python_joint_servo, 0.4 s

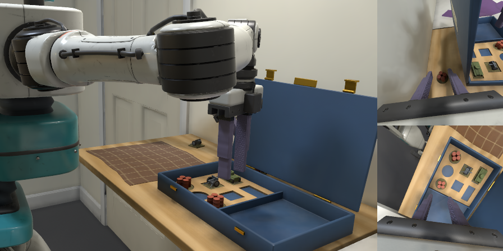R joints 100 72 -92 119 -84 94 -65, 381 -321 103, 0 0 -100, 92 39 0, 48. L joints 81 8 -90 56 -68 46 -44, 609 -129 61, 16 -70 -70, -98 -19 -3, 49. Torso joints 274. Base. Camera -64 -913 364, 48 84 -23, 87 -49 3
right.servo_j([1.738, 1.251, -1.614, 2.080, -1.465, 1.643, -1.141])
right.gripper.move(0.048)
left.servo_j([1.422, 0.132, -1.568, 0.976, -1.186, 0.807, -0.769])
left.gripper.move(0.049)
torso.move(0.274)
base.move(0.000, 0.000, 0.000)

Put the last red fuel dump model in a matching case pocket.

left.servo_j([1.381, 0.125, -1.562, 0.955, -1.186, 0.787, -0.814])
